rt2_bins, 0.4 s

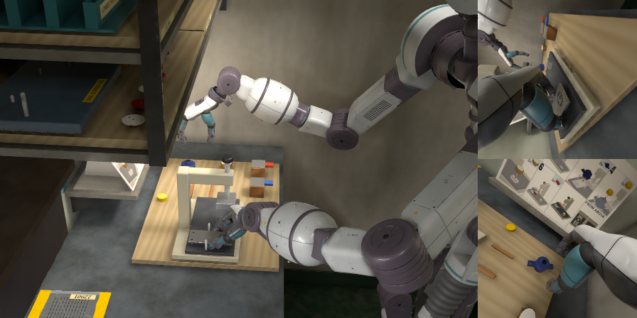R 698 -556 152, 0 0 -100, 99 -14 0, 72, tips 21 12 154, 30 105 155, 6 104 155. L 693 -84 74, 69 -18 -71, 25 97 0, 33, tips 21 -21 153, 21 -94 155, 8 -55 79. Base. Camera 864 1218 1137, -15 -84 -52, -99 17 2

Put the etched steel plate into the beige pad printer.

0 128 128 128 128 128 128 99 128 128 128 128 128 128 128 128 128 128 128 129 128 128 128 175 128 131 128 128 123 128 128 128 128 128 128 128
